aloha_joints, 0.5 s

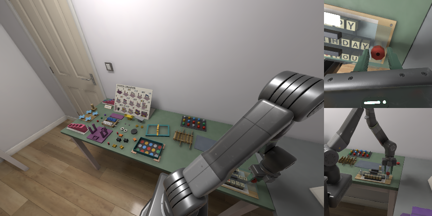R joints 47 45 98 0 37 115, 316 -373 70, 0 0 -100, 31 -95 0, 38. Torso joints 475. Base. Camera -87 27 751, 75 27 -60, 34 -94 0
[0.826, 0.793, 1.708, 0.004, 0.638, 2.001, 0.35, 0.475, 0.000, 0.000, 0.000]

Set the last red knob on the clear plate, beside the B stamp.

[0.823, 0.755, 1.704, 0.004, 0.682, 2.013, 0.34, 0.475, 0.000, 0.000, 0.000]
